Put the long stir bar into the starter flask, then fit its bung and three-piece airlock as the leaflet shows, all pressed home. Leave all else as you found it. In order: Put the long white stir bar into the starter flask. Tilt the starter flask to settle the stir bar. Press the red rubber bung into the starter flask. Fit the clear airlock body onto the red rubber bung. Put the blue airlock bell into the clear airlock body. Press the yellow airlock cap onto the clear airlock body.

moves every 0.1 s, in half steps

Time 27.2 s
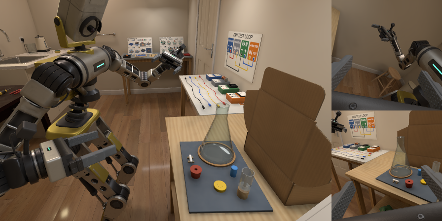C527 R461570342578507562563484424110e369594352 L498550461462507408415457532110e465588536

hold
B500500494
B500500479
B500500462
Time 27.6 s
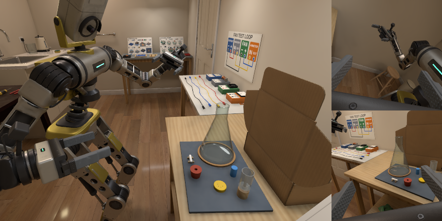C527 R457570340580507559560484421110e367594353 L498550457458507409417457535110e467588535

R497500499 L499500498 B500500453
B500500455
R500500500 B500500468
hold
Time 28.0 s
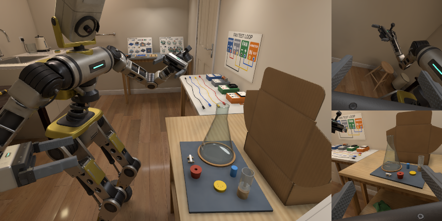C527 R444570334587507550550484415110e356594358 L499550446448507415421457545110e478588526

R503500501
hold
hold
hold
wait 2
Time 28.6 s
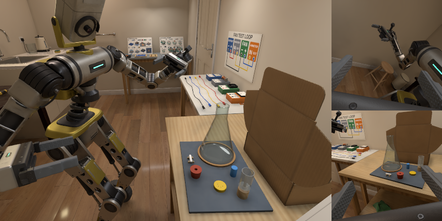C527 R445570334586507550550484415110e356594358 L499550446448507415421457544110e478588526

L501496494497500499500
L502490487494498499500e503498498
L501484478492496498500e504496500
L499480472488496500500e504496500
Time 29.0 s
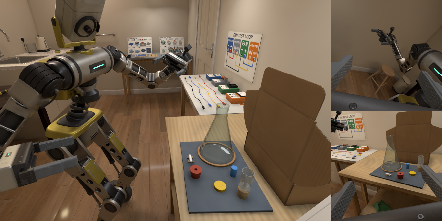C527 R445570334586507550550484415110e356594358 L499547443450503413420460545110e479587525

L501474467486494500500e507496496
L502470461483492499500e507494493
L502464454480492498500e509492492
L502462450478490499500e512490493
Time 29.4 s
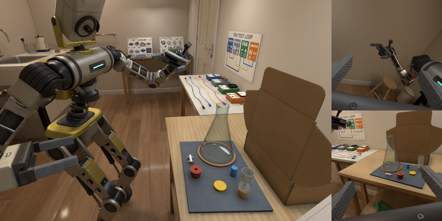C527 R445570334586507550550484415110e356594358 L499540434454492411417467545110e481586524

L502460447477486500500e512492493
L504458446477484500500e512490493
L505458443478482502500e513488490
L506460442478480502500e514486489
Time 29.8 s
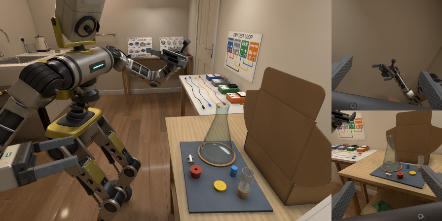C527 R445570334586507550550484415110e356594358 L500532422465477409412473540110e483584522

L509466443479476504500e514486492
L510470444480474505500e514486492
L514476447483472506500e515484491
L515484448487470506500e514482489
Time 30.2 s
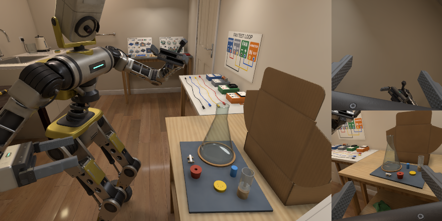C527 R445570334586507550550484415110e356595358 L503526410484463408407475527110e487580520

L519492451492466505500e514482489
L522502456494464506500e514482489
L522514460497464507500
L524524466501462506500e514480492
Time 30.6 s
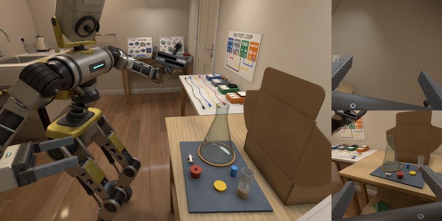C527 R445570334586507550550484415110e356594358 L507527401509460409404472503110e490577517

L525532473508460505500e515476493
L528542480513460506500
L527552486515460505500
L525556494518460503500
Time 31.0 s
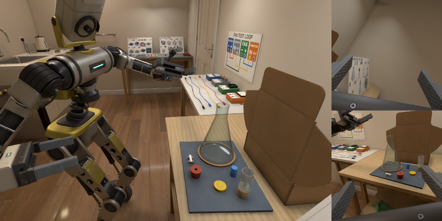C527 R445570334586507550550484415110e356594358 L512537397537469412409470472110e492572515

L523560502523462502500
L521562511524464501500
L519562516524466501500e508484495
L516560523526466500500e510480494
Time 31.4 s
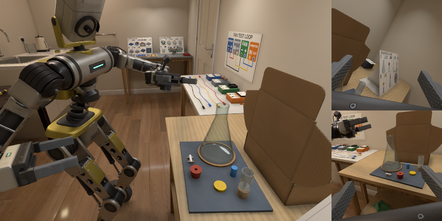C527 R445570334586507550550484415110e356594358 L516550399559484421420477445110e494569514

L516554525525468499500e510482496
L513552529525472499500e507484496
L512546530524476497500e505484497
L509540530522478498500e505488497
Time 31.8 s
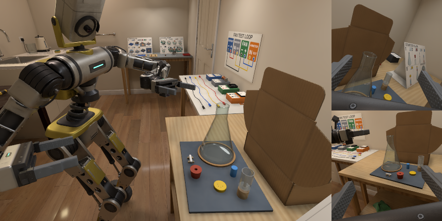C527 R445570334586507550550484415110e356594358 L519560406574496432433490427110e496565513

L507532526519482500500e504490495
L505528523516484499500e504492495
L503520520513488499500e503492498
L501514513509492499500e502496499
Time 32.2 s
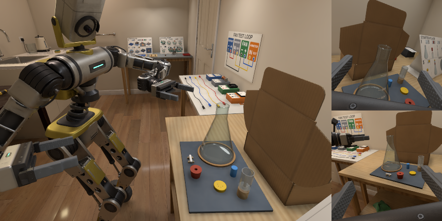C527 R445570334586507550550484415110e356594358 L520566410580503441441499420110e497563512

L501508509504496500500e500498500
hold
hold
hold
R511504507497496502460 L507504496500500500460
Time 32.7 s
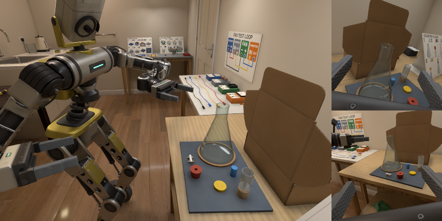C527 R445570334586507550550484415110e356594358 L520566411581504442442500419110e497563512

R526510515493492507460 L515510491
R545520524487486510460 L521518485
R561526530482482513460 L526522481
R571528534479478515460 L523520484
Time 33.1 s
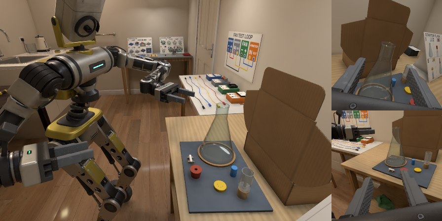C527 R454574339580517557559480422032e359592351 L524570408581504442442500419070e497564510

R573530537478476518484 L516514488
R573532537478476518500
R575532538478478518500 L502502499
R575532538477478516500
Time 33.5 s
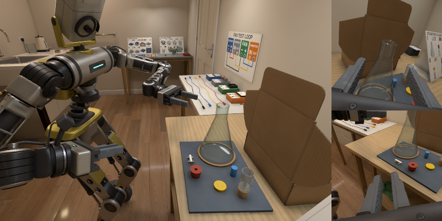C527 R469580347566537566575478438016e369584334 L526571407581504442442500419070e497565509

R573530535477478516500e571424418
R559524527481480514500
R545518519486486511500
R537514517489490509500
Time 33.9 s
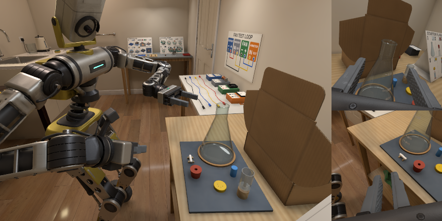C527 R482585354551552568585479453016e383569319 L526572407581504442442500419070e497565509

R536514516489490509500
R536516513491490508500e557486486
R535514511490490506500e561524500
R534516517489488509500e565538507
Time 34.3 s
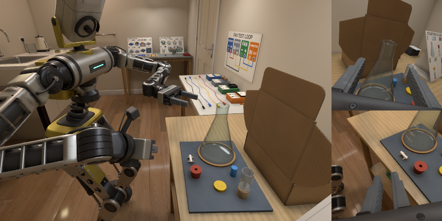C527 R490589357542560568590481461016e395566316 L526571407581504442442500419070e497565509

R537514517489488509500
R549520522486486511500
R565526528481480514500
R574528532477476516500
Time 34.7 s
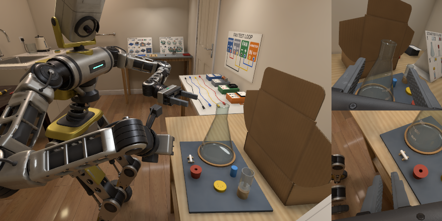C527 R500593361528571565595486474016e415573320 L526571407581504442442500419070e497565509

R575526533477476516500
R572528533477476516500
R571532531477478516500
R559550527482482513500
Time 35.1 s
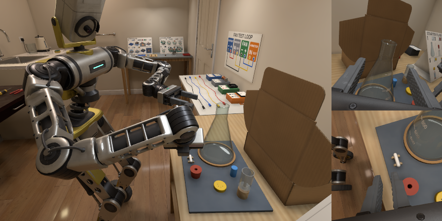C527 R516600369507583555600496493016e442572332 L526571407581504442442500419070e497565509

R543568523486486508500
R523566514493492504500 L499500498
R509548506
R501526502
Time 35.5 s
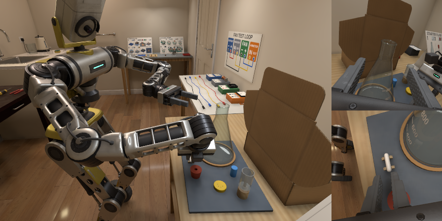C527 R522612372499586551600500501016e450573339 L526571407581504442442500419070e497565509

R500510500499502498500
hold
hold
R503514508
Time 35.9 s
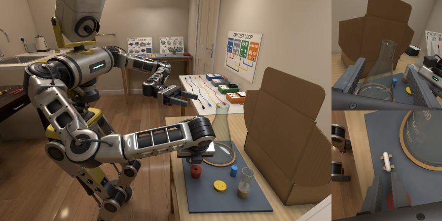C527 R522613372500587550600500500016e450574339 L526571407581504442442500419070e497565509

R505528516
R504532518
R505528516
R502522511498500501500
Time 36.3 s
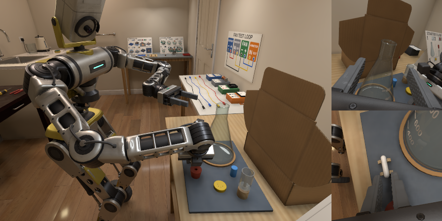C527 R523619376500586550600500500016e451576342 L526571407581504442442500419070e497565509

R500516507
hold
R499502503
hold
R499502503500500500492
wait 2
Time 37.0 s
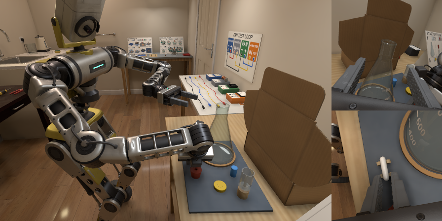C527 R523621376500587549600500500016e451577342 L526571407581504442442500419070e497565509

hold
hold
hold
hold
hold
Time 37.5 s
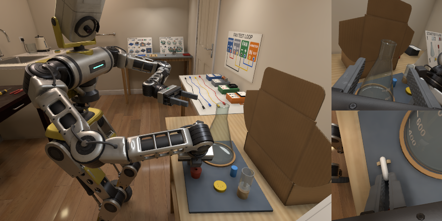C527 R523621376500587549600500500008e451577342 L526571407581504442442500419070e497565509

R501502502501500502497 L508502495
L519504486
R501496502 L539508471
R498484501 L560514456
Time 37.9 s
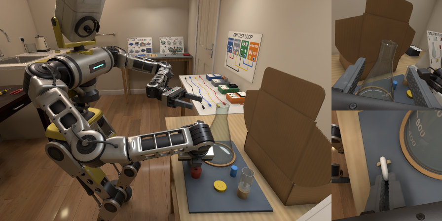C527 R523621377499587550600501500008e451576343 L532573402581504442442500419070e497565507

R498466497499506498500 L569516448500498500500
R495448492496512500500 L567512449
R491430489494518501500 L560508453
R489412486492524503500 L556506461e502492458
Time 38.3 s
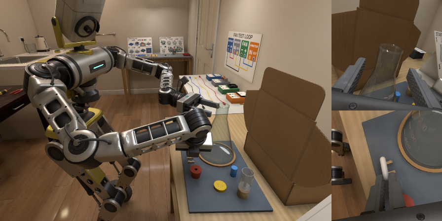C527 R521608375504588546599501489008e449574339 L546575392582503442442500418070e498566496

R487402482490528504500 L545504467e501492464
R486398481490530504500 L535504473e500494469
R486398481490530504500 L524502482500500500464
R486398481490530504500 L512500493
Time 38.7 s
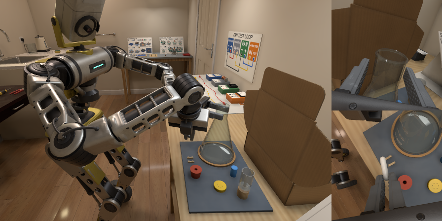C527 R518586371512592538595501468008e448565333 L553576387582503442442500418044e498564490

R484398482490530504500e503442482
R484398482490530504500e498426478
R489402486490530504500e501414483
R496410498493528504500e505412492
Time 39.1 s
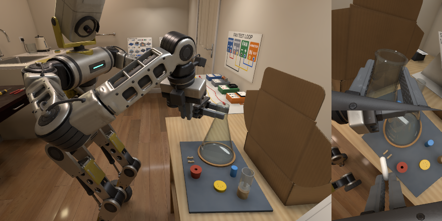C527 R516565367517594528585500448008e447551329 L553576387582503442442500418042e498564489

R506432510495520503500e512434504 L500494500
R515466521497510502500e519466516 L500482500e502494499
R515492521 L496472500504500495500e507482503
L493468500513500490500
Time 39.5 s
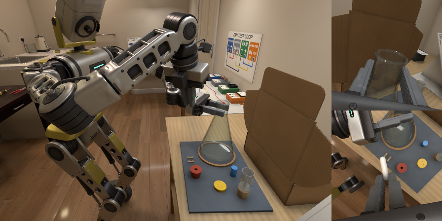C527 R518558371517595525581501442008e451541331 L553572387582503443442503418042e499563490

L488466500519500486500
L482468497524500482500
R500500500 L481476500527500479500
L480486498528502478500
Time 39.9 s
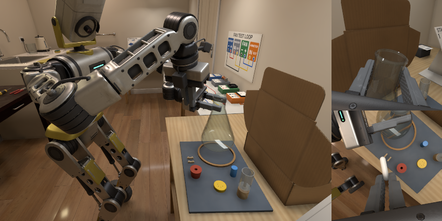C527 R518558371517595525581500442008e451541331 L549567387582503443444526421042e500555489

L480492498530502479500
L478494499530500479500
L477494498528500478500
L477494498528500478500
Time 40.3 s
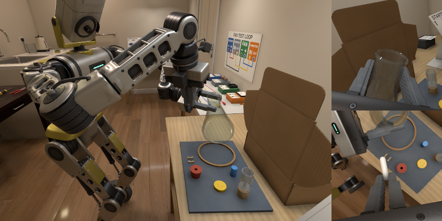C527 R518558371517595525581500442008e451541331 L544566386583503444450551430042e501550488

L477494498530500479500
L478492499530500479500
L478494499530500479500
L480494498528500478500
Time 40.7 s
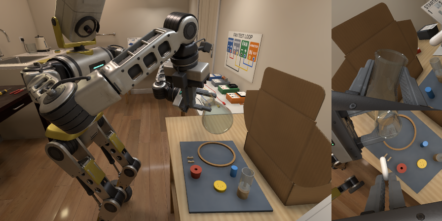C527 R518558371517595525581500442008e451541331 L540565386583502444460572443042e501544486

L480494498528500478500
L478494499530500479500
L477494498530500479500
L480496498528500480500
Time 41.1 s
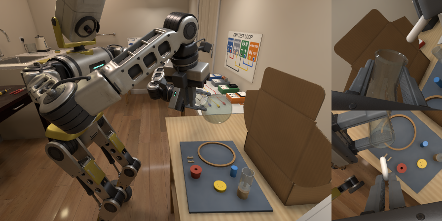C527 R518558371517595525581500442008e451541331 L535564386583501445472587460042e500539483

L485496498523500484500
L490496499516502488500
L493498500510502494500
L498498501505500497500
